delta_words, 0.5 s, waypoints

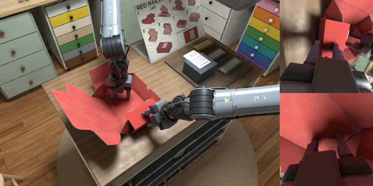R -82 773 609, 0 100 0, -100 0 5, 49. L 34 702 444, -49 81 33, -45 -56 69, 38. Base. Camera 787, 0 78 63, 100 0 0

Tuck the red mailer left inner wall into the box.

R right 1 up 25 away 1 tipaway 0 open 40 L right 52 down 20 near 70 ccw 1 close 1 B500500500
